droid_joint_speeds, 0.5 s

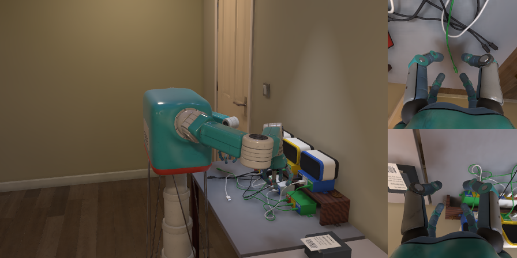R joints 43 84 -45 135 78 -81 11, 349 -331 215, 16 2 -99, 62 78 12, 55, tips 0 -34 123, 34 0 123, 0 34 123, -34 0 123. L joints 40 57 -57 121 61 -95 122, 345 275 92, -2 10 -100, -57 -82 -7, 49, tips 0 31 123, 31 0 123, 0 -31 123, -31 0 123. Torso joints 509. Base. Camera -276 -1568 816, 22 94 -27, 97 -23 -1

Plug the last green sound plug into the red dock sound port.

[0.00, 0.00, 0.00, 0.00, 0.00, 0.00, 0.00, 0.56, 0.000, 0.000, 0.000, 0.000, 0.000, 0.000, 0.000, 0.000, 0.000, 0.000, 0.000, 0.000, -0.30, 0.19, 0.09, -0.12, -0.07, 0.21, 0.24, 0.62, 0.000, 0.000, 0.000, 0.000, 0.000, 0.000, 0.000, 0.000, 0.000, 0.000, 0.000, 0.000, 0.000, 0.000, 0.000, 0.000]
